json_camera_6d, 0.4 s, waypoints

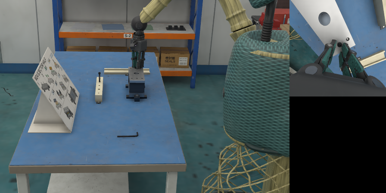R -38 -179 2284, -4 91 42, -73 -31 61, 20. Base. Camera 922, 3 -91 -42
{"arm": {"position": [-0.038, -0.179, 2.284], "rotation": [-0.685, 0.285, -0.670, -0.727, -0.314, 0.610], "gripper": 0.020}, "base": [0.000, 0.000, 0.000]}

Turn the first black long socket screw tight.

{"arm": {"position": [-0.044, -0.181, 2.286], "rotation": [-0.321, 0.387, -0.864, -0.946, -0.169, 0.276], "gripper": 0.020}, "base": [0.000, 0.000, 0.000]}
